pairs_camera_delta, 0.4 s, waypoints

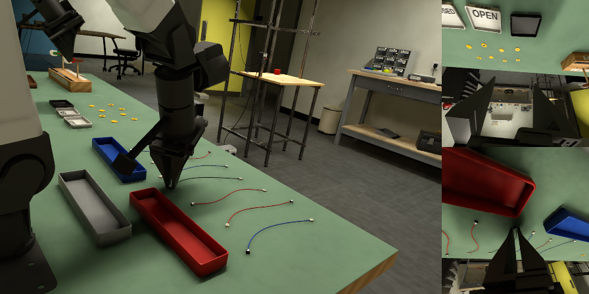R -88 62 561, -2 76 65, -95 -23 23, 9. L -438 -260 895, 36 66 66, -53 -43 73, 75. Camera 270, 14 -93 -33

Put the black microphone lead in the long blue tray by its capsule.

R: position x=-1 y=-3 z=-4 rotation rx=-0.4 ry=-0.1 rz=+0.2 grip=-6
